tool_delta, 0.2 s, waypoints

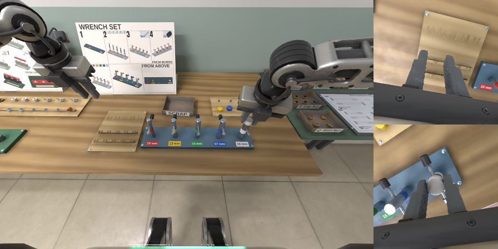R 197 317 286, 7 97 25, 96 0 -28, 25. L -312 271 356, 1 98 21, 100 0 -1, 25. Base. Head 0 50. Camera 426, 0 77 64, 100 0 0

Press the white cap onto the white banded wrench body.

R500500500500500500517 L500500500 B500500500
